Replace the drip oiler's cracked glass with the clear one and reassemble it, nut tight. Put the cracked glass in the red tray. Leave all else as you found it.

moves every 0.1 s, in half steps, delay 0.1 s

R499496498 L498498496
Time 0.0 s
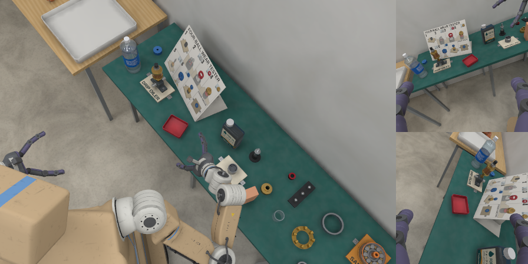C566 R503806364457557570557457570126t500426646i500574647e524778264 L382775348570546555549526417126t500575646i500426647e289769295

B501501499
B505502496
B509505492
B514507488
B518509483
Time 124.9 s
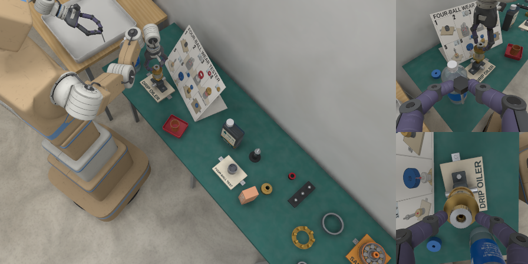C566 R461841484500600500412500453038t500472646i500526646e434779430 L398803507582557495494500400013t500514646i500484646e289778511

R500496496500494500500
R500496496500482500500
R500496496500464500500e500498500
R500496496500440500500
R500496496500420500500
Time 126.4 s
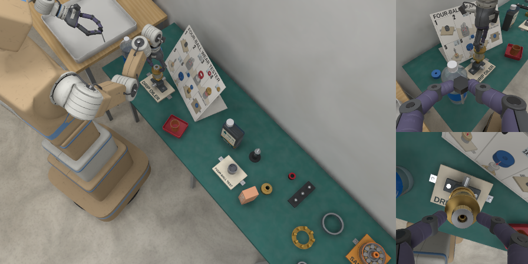C566 R461841484500600499594500465039t500472646i500527646e436787421 L398803507582557495494500400013t500514646i500484646e288778511

R500496496501392502500
R499496498501394502500
R499498498501390502500
R501498497500392500500
R501496497502394499500
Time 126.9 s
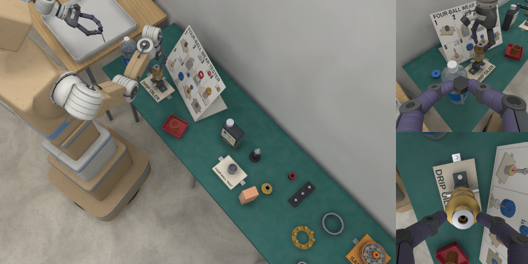C566 R461841484500600499578500562039t500472646i500527646e436787420 L398803507582557495494500400013t500514646i500484646e289778511

R500496496501392502500
R500498496501392502500
R499498498500402500500
R499498498500418500500
R498496496500446500500
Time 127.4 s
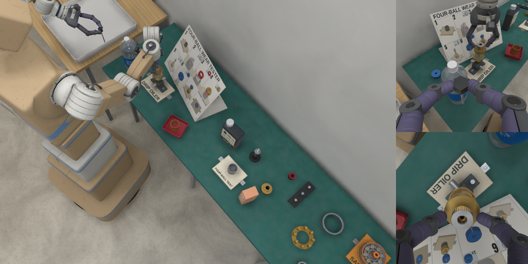C566 R461841484500600500495500600039t500472646i500527646e438786422 L398803507582557495494500400013t500514646i500484646e289778511

R500496496500478500500
hold
R501496497500500500500
hold
Rt500504500i500495500
hold
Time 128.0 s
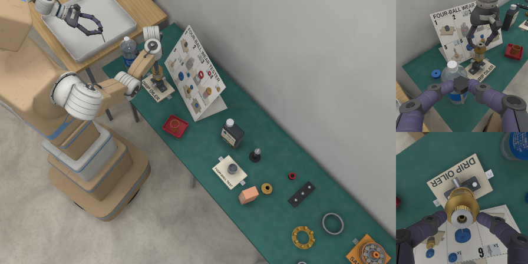C566 R461840484500600500485500599037t500473646i500526646e438785422 L398803507582557495494500400013t500514646i500484646e288778511

Rt500504500
Rt500504500i500495500e509490507
Rt500504500
R501498497t500504500i500500501
Rt500503499i500494498
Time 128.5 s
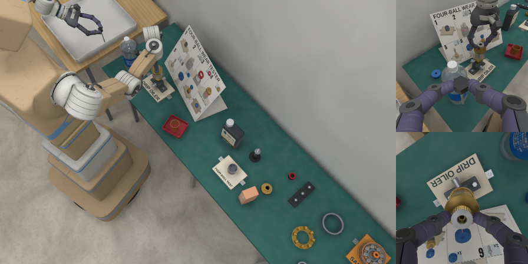C566 R461840484500600500485500599027t500478646i500522647e439784423 L398803507582557495494500400013t500514646i500484646e288778511

Rt500511496i500481493
Rt500519492i500470486
Rt500520491i500469485
R500496496500504500500t500521491
R500496496500514500500
R498496496500532500500
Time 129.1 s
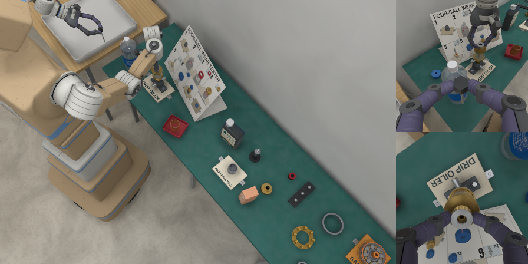C566 R461841484500600500488500599023t500480645i500519646e439785422 L398803507582557495494500400013t500514646i500484646e289778511

R498496496500558500500 Lt500488495i500518492
R500496496500576500500
R498496496500586500500
R498496496502590499500
R498496496502590499500
